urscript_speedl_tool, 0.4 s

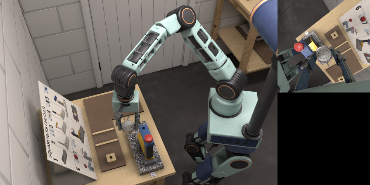R -77 1054 743, -1 100 -1, -100 -1 4, 54. Base. Camera 1295, -2 75 66, 100 3 0

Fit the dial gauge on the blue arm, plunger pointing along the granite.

speedl(in_tool([-0.038, -0.135, -0.012, 0.02, 0.01, -0.73]), a=5)
rq_move(174)
set_base([0.000, 0.000, 0.000])
